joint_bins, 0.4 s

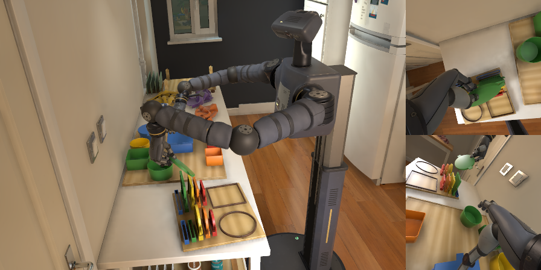R joints 59 61 -64 94 110 -53 -43, 547 -230 168, 4 21 -98, 46 86 20, 96, tips 15 -34 108, 21 127 109, 4 128 110, -13 128 107, -30 123 86. L joints 85 30 -71 62 86 -105 54, 590 189 260, -63 -29 -72, -68 -23 69, 0, tips 15 -42 124, 23 -54 125, 7 -53 125, -10 -43 56, -22 -41 51. Torso joints 782. Base. Camera 563 1279 894, -7 -89 -45, -99 11 -5

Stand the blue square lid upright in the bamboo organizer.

137 110 122 60 142 72 38 255 128 128 128 128 128 128 128 128 128 128 128 128 128 128 128 130 143 121 128 106 143 62 0 128 128 128 128 128 128 128 128 128 128 128 128 128 128 128 127 128 128 128
